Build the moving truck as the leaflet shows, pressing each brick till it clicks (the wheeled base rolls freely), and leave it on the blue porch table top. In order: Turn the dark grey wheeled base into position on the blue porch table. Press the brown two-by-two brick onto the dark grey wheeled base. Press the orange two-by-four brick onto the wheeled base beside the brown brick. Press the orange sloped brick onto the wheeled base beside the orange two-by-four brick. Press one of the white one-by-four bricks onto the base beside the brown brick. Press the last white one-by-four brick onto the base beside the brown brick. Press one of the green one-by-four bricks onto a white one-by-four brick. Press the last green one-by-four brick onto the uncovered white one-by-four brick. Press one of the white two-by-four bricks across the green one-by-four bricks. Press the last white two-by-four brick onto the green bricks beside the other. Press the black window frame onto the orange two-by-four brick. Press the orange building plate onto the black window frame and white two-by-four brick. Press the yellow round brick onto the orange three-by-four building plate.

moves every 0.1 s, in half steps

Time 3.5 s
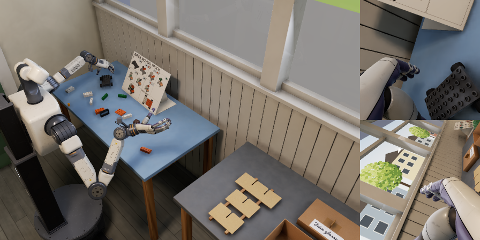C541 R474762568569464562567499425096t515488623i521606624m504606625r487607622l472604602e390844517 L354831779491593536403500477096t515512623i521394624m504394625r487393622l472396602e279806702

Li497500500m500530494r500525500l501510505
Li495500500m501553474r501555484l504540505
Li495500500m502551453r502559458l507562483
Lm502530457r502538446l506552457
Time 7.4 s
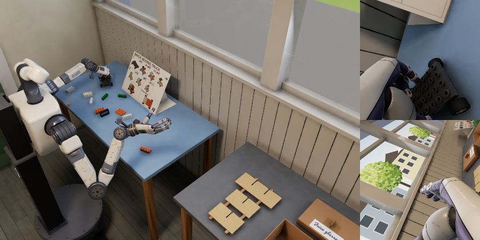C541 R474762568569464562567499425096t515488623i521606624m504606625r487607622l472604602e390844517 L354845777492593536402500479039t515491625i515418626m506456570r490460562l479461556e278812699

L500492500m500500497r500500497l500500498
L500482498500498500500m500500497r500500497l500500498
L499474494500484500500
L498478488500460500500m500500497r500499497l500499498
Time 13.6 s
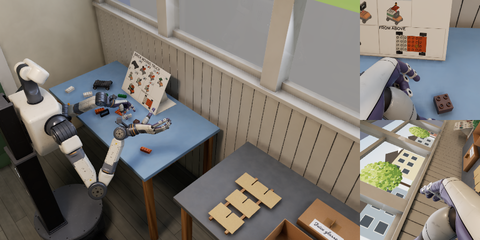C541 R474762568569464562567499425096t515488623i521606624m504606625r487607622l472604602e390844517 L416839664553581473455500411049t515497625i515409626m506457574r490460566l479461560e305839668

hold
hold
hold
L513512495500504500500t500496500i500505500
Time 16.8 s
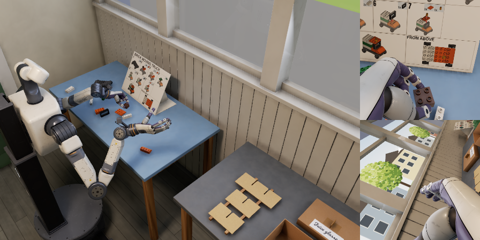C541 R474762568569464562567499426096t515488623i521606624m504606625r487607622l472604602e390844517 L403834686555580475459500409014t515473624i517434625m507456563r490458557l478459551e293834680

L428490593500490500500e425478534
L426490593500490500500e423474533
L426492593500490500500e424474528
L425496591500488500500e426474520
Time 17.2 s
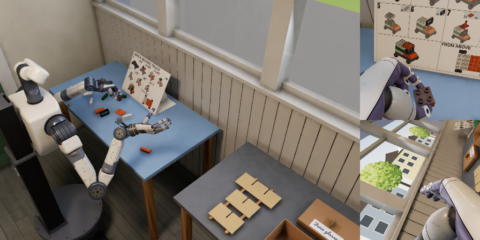C541 R474762568569464562567499426096t515488623i521606624m504606625r487607622l472604602e390844517 L389833704557579478465500406014t516473624i517434625m507455563r490458556l478458551e279830686

L428498593500490500500
L426498593500490502500
L426500593500490500500
L426500593500488500500
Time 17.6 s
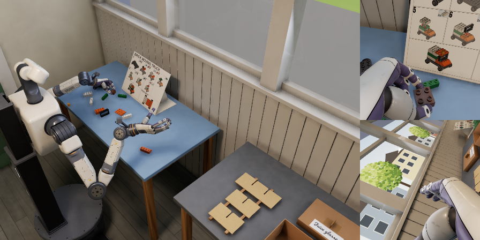C541 R474762568569464562567499426096t515488623i521606624m504606625r487607622l472604602e390844517 L375832722558579482471500404014t516473624i517434625m507455563r490458556l478458551e265824689

L428504593500488500500
L427504591500490500500
L425506591500490500500
L426506593500490500500e452464507
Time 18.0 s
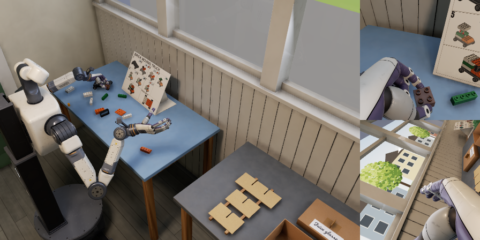C541 R474762568569464562567499426096t515488623i521606624m504606625r487607622l472604602e390844517 L361833740559579486478499402014t516473624i517434625m507455563r490458556l478458551e255819690

L426508593500488500500
L426510593502490500500
L429514588502490500500
L434514581500490502500
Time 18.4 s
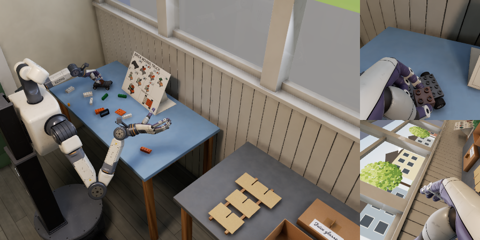C541 R474762568569464562567499425096t515488623i521606624m504606625r487607622l472604602e390843517 L347835758560579491485500401014t516473624i517434625m507455563r490458556l478458551e248813691

L447514567
L460510550500496500500
L477508531
L488504514500498500500
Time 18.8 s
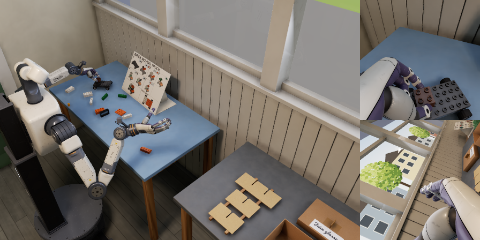C541 R474762568569464562567499425096t515488623i521606624m504606625r487607622l472604602e390843517 L340837767560579492487499401014t516473624i517434625m507455563r490458556l478458551e247811691

hold
hold
hold
L500504498500496502500
L499508496500492502500t506467486r500499500
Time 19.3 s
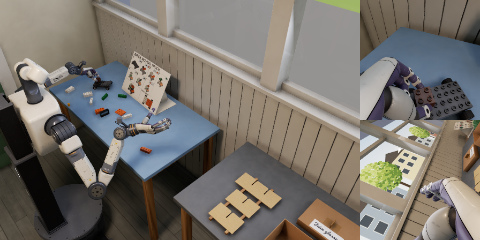C541 R474762568569464562567499425096t515488623i521606624m504606625r487607622l472604602e390844517 L340837768560580493488499401014t516473624i517434625m507455563r490458556l478458551e247811691

L499512494
L499514496
L500514500
L500514502t502468487
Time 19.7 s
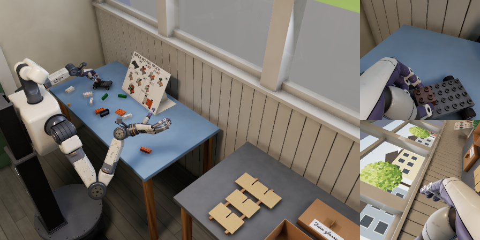C541 R474762568569464562567499425096t515488623i521606624m504606625r487607622l472604602e390844517 L340840767560580494491499400014t519473624i517433625m507455563r490457556l478458551e247812691

hold
hold
hold
hold
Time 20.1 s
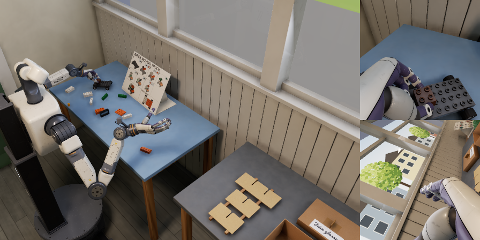C541 R474762568569464562567499425096t515488623i521606624m504606625r487607622l472604602e390843517 L340841767560580494491500400014t519473624i517433625m507455563r490457556l478458551e247812690

hold
L500498500502510498500
L498494502502516498500t500468487
L496494501502514498500
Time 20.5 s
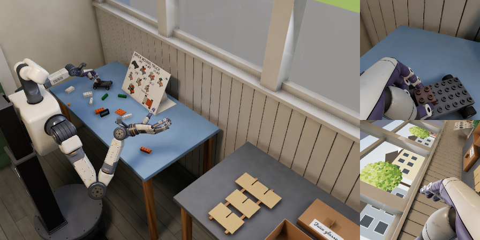C541 R474762568569464562567499425096t515488623i521606624m504606625r487607622l472604602e390844517 L340840767560580492486500401014t519473624i517433625m507455563r490457556l478458551e246811691

L496496499
hold
L498502498
L500504500
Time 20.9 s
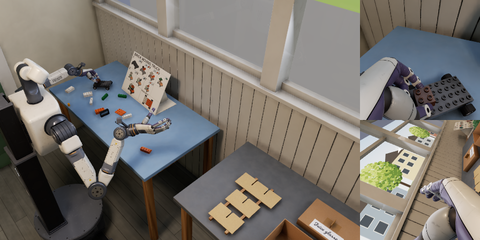C541 R474762568569464562567499425096t515488623i521606624m504606625r487607622l472604602e390844517 L339840767560579490483501401014t518473624i517433625m507455563r490457556l478458551e245811691

L500508500
hold
hold
hold
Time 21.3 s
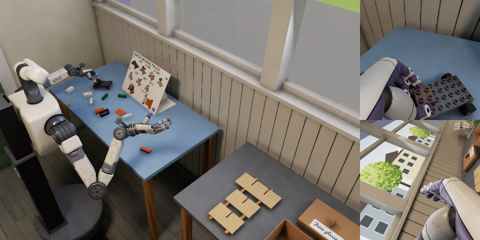C541 R474762568569464562567499425096t515488623i521606624m504606625r487607622l472604602e390843517 L339840767560579491483501401014t518473624i517433625m507455563r490457556l478458551e245811691

L500500500500496500500
L500494500500492500500
hold
L502496502
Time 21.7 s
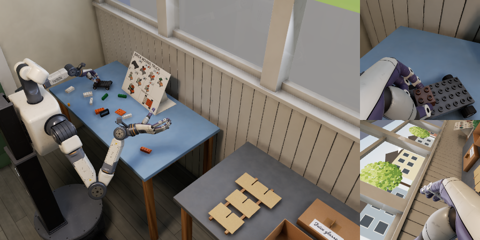C541 R474762568569464562567499425096t515488623i521606624m504606625r487607622l472604602e390844517 L339840767561579493487501401014t517473624i517433625m507455563r490457556l478458551e245811690

hold
L502502502
L502506500
L500508500
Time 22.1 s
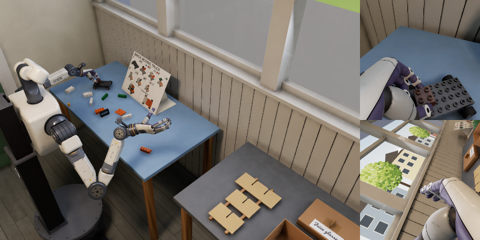C541 R474762568569464562567499425096t515488623i521606624m504606625r487607622l472604602e390844517 L340840767561579493487501401014t517473624i517433625m507455563r490457556l478458551e246812690

hold
L500504500
hold
hold
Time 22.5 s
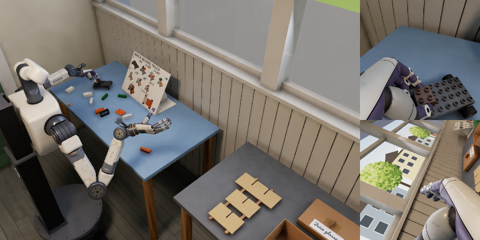C541 R474762568569464562567499425096t515488623i521606624m504606625r487607622l472604602e390843517 L339841767561579493487501401014t518473624i517433625m507455563r490457556l478458551e246812690

hold
L500506500
L500514500
L500518500t500468488i504533486
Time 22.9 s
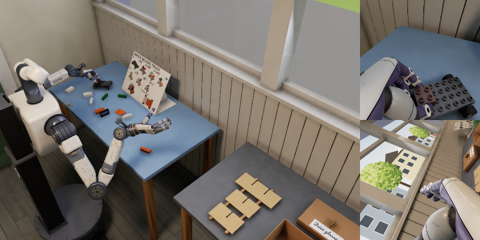C541 R474762567569464562567499425096t515488623i521606624m504606625r487607622l472604602e390843517 L340841767561579493487502401014t518473624i517433625m507455563r490457556l478458551e246812690

L500522500
L500524500
L500524500
L498524500
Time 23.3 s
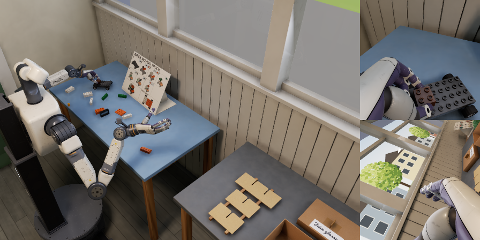C541 R474762567569464562567499425096t515488623i521606624m504606625r487607622l472604602e390843517 L340842767561579494487502401014t518473624i516434625m507455563r490457556l478458551e246813690

L498526500
hold
L500528500
hold
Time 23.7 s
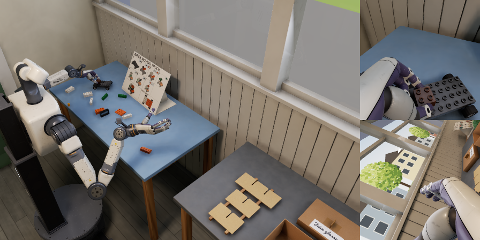C541 R474762567569464562567499425096t515488623i521606624m504606625r487607622l472604602e390844517 L340842767562578494487503401014t518473624i516434625m507455563r490457556l478458551e246813690

hold
Lt501467487
L501504504500500500500t501475492i503525491
L500504502498500502500t500491498i501509498
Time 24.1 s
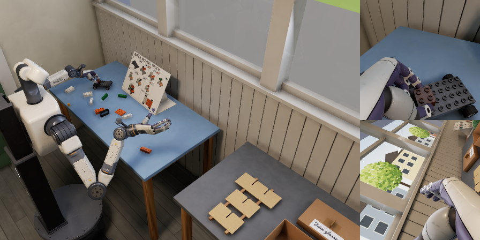C541 R474762567569464562567499425096t515488623i521606624m504606625r487607622l472604602e390844517 L340842767562578494486503401015t518474624i517434625m507455563r490457556l478458551e246813690

L500506500496500503500t500501500i500499500
L498504498t500502500i500497500
L498498498t500504500i500495500
L500482498t498518500i499483500m500501505r500502503l500502504
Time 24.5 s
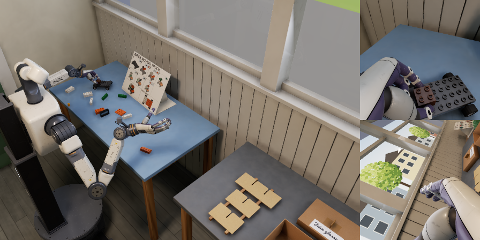C541 R474762568569464562567499425096t515488623i521606624m504606625r487607622l472604602e390844517 L339842767561579492486501401021t518478624i517429625m507455563r490457556l478458551e246812690

L503466493500502502500t498528500i499468499m500500506r500501503l500501503
L507460474500512502500t498524500i499476500m500500506r500502506l501502506
L513466451501524504500t499513500i500489500m500500506r500501504l501500503
L516478432501532506500t499504500l500500503
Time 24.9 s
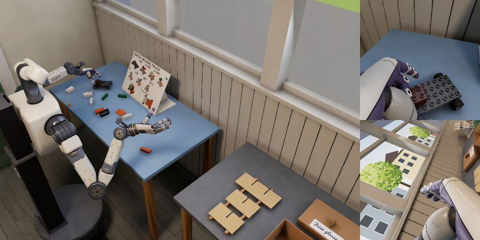C541 R474762568569464562567499425096t515488623i521606624m504606625r487607622l472604602e390843517 L341835761558580487477501403060t516504625i515402626m507456571r490459562l478460556e244809691

L520488421501538508500m500501504r500500502l500500502
L523494416501540508500r500500502
L524496412501540506500r500500502
L522500412501540506500r500500502l501500501
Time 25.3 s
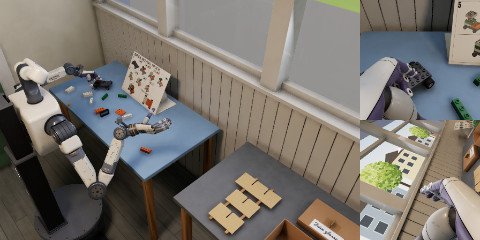C541 R474762568569464562567499425096t515488623i521606624m504606625r487607622l472604602e390843517 L345834744549583474453501412060t515504625i516403626m507456574r490459564l478460558e240806691

L524504408501540506500
L526504408503540506500
L526508408503540506500l500501501
L525510406503540506500r500501501
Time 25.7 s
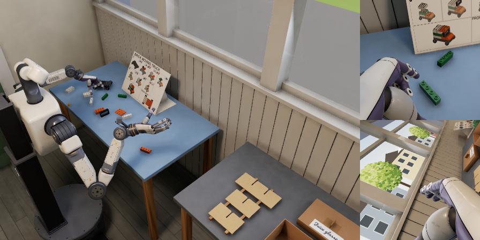C541 R474762568569464562567499425096t515488623i521606624m504606625r487607622l472604602e390844517 L349835725537586465431500428060t515504625i516403626m507456574r490459565l479461559e239805690

L525510406505540505500
L525512404505540505500
L525512406505540503500
L524516410503536504500
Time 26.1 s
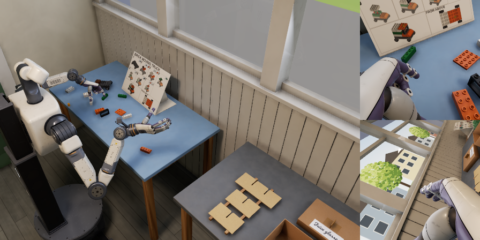C541 R474762568569464562567499425096t515488623i521606624m504606625r487607622l472604602e390844517 L353837706524588460414500449060t515504625i516403626m507456574r490460566l478461560e242808690

L522516421503532504500
L517514438502522502500
L510510457502514502500
L504506477
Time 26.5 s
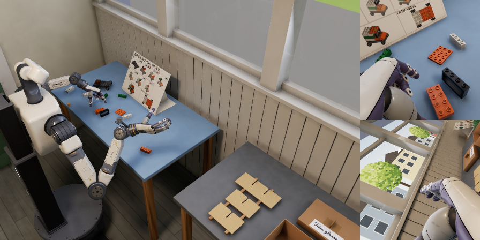C541 R474762568569464562567499425096t515488623i521606624m504606625r487607622l472604602e390844517 L356840695517589458408499461060t515504625i516403626m507456574r490460566l478461560e245811690

hold
hold
hold
L503508495t500496500i500504500
L506514489500498498500
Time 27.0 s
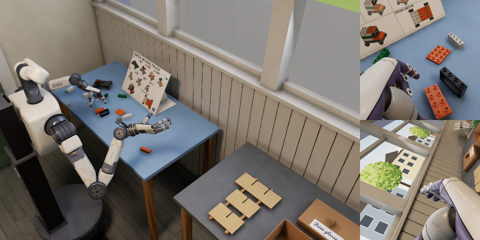C541 R474762568569464562567499425096t515488623i521606624m504606625r487607622l472604602e390844517 L356841694517589458408499461056t515502625i516405626m507456574r490460566l478461560e245811690

L509522480500496498500
L510526476500494498500t499497500i499503500
L511530473500494500500t499496500
L510530478500496500500t500496500i500503500
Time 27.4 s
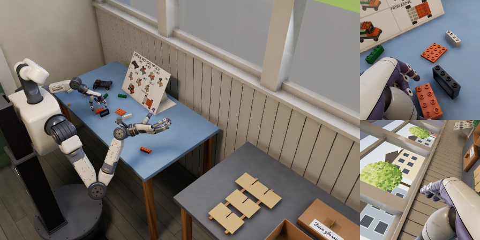C541 R474762568569464562567499425096t515488623i521606624m504606625r487607622l472604602e390844517 L358846690519589459409500458050t515498625i515409626m507456574r490460566l478461560e245815688

L506526487t500497500
L503522495t500497500i500502500
Lt500497500i500502500
L500506500t500497500i500503500
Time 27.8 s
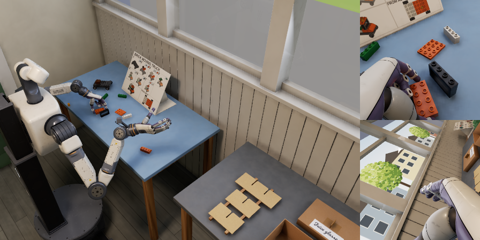C541 R474762568569464562567499425096t515488623i521606624m504606625r487607622l472604602e390843517 L359849689520589459409500457045t515494625i515411626m507456574r490460566l478461560e246817687

Lt500497500
Lt500497500i500502500
Lt500497500i500503500
Lt500497500
Lt500497500
Lt500495500i500505500
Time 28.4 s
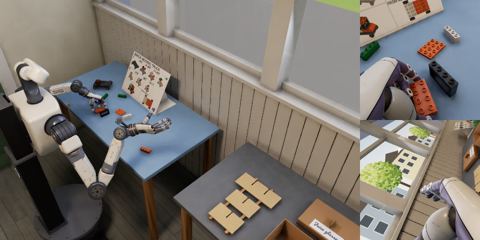C541 R474762568569464562567499425096t515488623i521606624m504606625r487607622l472604602e390844517 L359850689520589459410500457040t515491625i515415626m507456574r490460566l478461560e246817687

Lt501481498i501519498m500500497r500500498l501499498
Lt503468494i503532494r500500497
Lt503465493i503534493m500500497r500500497l501500497
L500490502t503463491i504537491m500500497r500500497l501500497
L499474504m500500497r500500497
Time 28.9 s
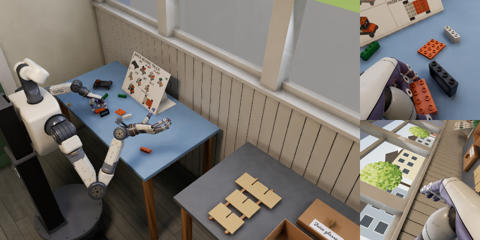C541 R474762568569464562567499425096t515488623i521606624m504606625r487607622l472604602e390844517 L359849689520589459410500457037t515488625i515417626m507456570r490460563l479461557e246817687

L498456521500492500500m500500497r500500497l500500498
L495442548500478500500m500500497r500500497l500500498
L491442575500466500500
L489450594500460500500m500500497r500499497l500499498
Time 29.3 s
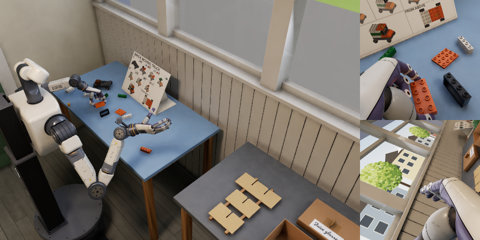C541 R474762568569464562567499425096t515488623i521606624m504606625r487607622l472604602e390843517 L358839697524589461415500447037t514488624i517416626m507456567r490460559l479461554e245812689

L489464604500458500500
L489472608500458500500t504464491m500500497l500499498
L490480610500458500500
L490484610500458500500m500499498r500499499l500499499
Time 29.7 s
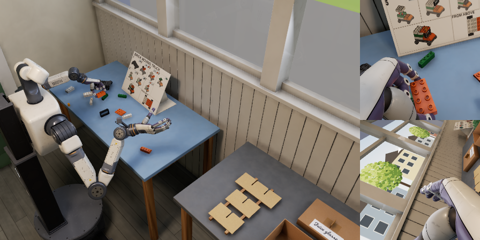C541 R474762568569464562567499425096t515488623i521606624m504606625r487607622l472604602e390844517 L356833718534589469433500425037t515488624i517416626m507456563r490460557l478459552e245810691

L488488612500456500500
L488492612502456500500
L488496614502456500500r499499499
L490500614500456500500
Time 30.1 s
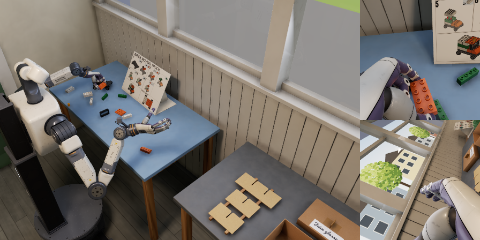C541 R474762568569464562567499425096t515488623i521606624m504606625r487607622l472604602e390844517 L355831740542589481458500409037t515488624i517416626m507455562r490459557l478459551e251811693

L490502612500458500500
L491506605502462500500
L492510587502468502500
L496510564500478502500
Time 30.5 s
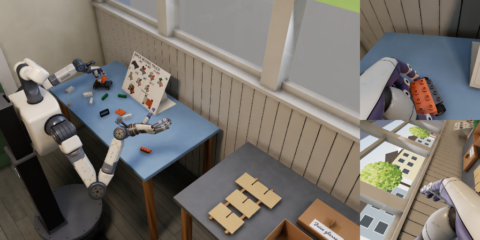C541 R474762568569464562567499425096t515488623i521606624m504606625r487607622l472604602e390844517 L353832761546589491482500402037t515488624i517416626m507455562r490458556l478459551e259812696

L499508539500488502500
L499504518
L500502502502498500500
L500500498
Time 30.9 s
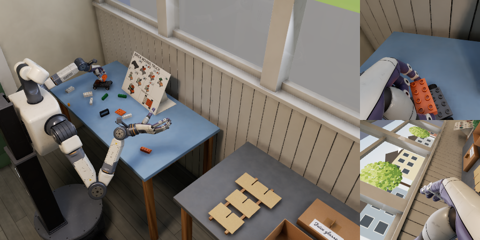C541 R474762568569464562567499425096t515488623i521606624m504606625r487607622l472604602e390844517 L353833766546589494487500401037t515488624i517416626m507455562r490458556l478459551e262812696

Lt505464491r500499500
hold
L500504498500496502500
L497510496501494504500
